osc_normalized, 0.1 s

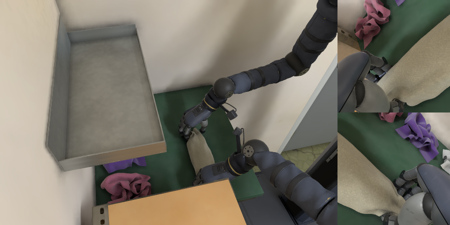R 464 -225 14, 1 7 -100, 100 4 1, 34, tips 15 23 124, 21 72 125, 4 74 125, -12 70 122, -28 72 109. L 487 -19 15, 3 9 -100, -97 23 -1, 31, tips 16 -28 123, 21 -75 125, 4 -74 125, -13 -72 121, -28 -75 109. Camera 713 286 818, -18 -62 -76, -96 28 -1

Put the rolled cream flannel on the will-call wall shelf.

[0.000, 0.000, 0.000, 0.000, -0.003, 0.004, 0.33, -0.001, 0.012, 0.001, 0.000, -0.016, 0.001, 0.000, -0.008, -0.001, 0.000, -0.017, 0.000, 0.000, -0.010, -0.006, -0.004, -0.004, 0.003, 0.000, 0.000, 0.000, 1.00, 0.004, -0.016, -0.009, 0.000, 0.012, -0.003, 0.000, 0.014, -0.001, 0.000, 0.016, 0.000, 0.000, 0.016, 0.000]
